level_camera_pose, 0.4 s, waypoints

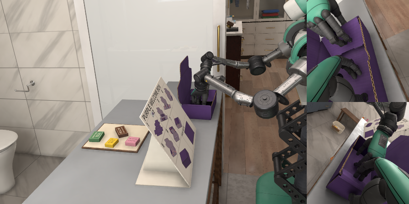R 253 589 1517, -6 99 -15, -31 -16 -94, 36, tips 15 22 124, 24 73 125, 6 73 125, -10 40 66, -21 39 60. L 213 624 1384, 0 99 -17, 1 -17 -99, 41, tips 15 -19 125, 24 -75 125, 6 -74 125, -10 -40 66, -21 -39 59. Base. Camera 645, -3 38 93, 100 8 0
R563647629494599485469484406036t500500500i500500500m500500500r500500500l500500500 L553656596500599483501483401041t500500500i500500500m500500500r500500500l500500500 B500500500

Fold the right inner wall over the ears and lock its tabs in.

R563648631491596472470470409016t500507499i499495499m500494499r500500497l500500498 L553660595500598480501480402047i502488502m501500500l501500499
